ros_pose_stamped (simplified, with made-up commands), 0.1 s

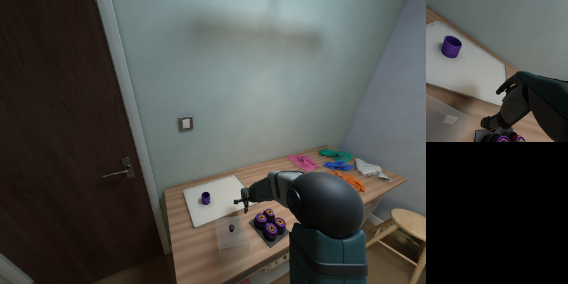R 579 33 885, 0 -1 -100, 100 4 0, 41, tips 15 8 125, 15 85 125, 6 44 74. Base. Camera 32 177 1530, 90 4 -44, 4 -100 0
pose: {position: {x: 0.5790, y: 0.0325, z: 0.8847}, orientation: {x: 0.691, y: 0.723, z: -0.001, w: 0.004}}
gripper: {position: 0.0415}
thumb: {thumb_x: 0.0151, thumb_y: 0.0081, thumb_z: 0.1247}
index: {index_x: 0.0149, index_y: 0.0855, index_z: 0.1253}
middle: {middle_x: 0.0062, middle_y: 0.0436, middle_z: 0.0741}
base: {forward: 0.0000, left: 0.0000, turn_left: 0.000}

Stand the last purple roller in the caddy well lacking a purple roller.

pose: {position: {x: 0.6013, y: 0.0850, z: 0.8844}, orientation: {x: 0.659, y: 0.752, z: 0.004, w: 0.004}}
gripper: {position: 0.0410}
thumb: {thumb_x: 0.0151, thumb_y: 0.0074, thumb_z: 0.1247}
index: {index_x: 0.0149, index_y: 0.0863, index_z: 0.1253}
middle: {middle_x: 0.0062, middle_y: 0.0436, middle_z: 0.0734}
base: {forward: -0.0001, left: 0.0000, turn_left: 0.000}
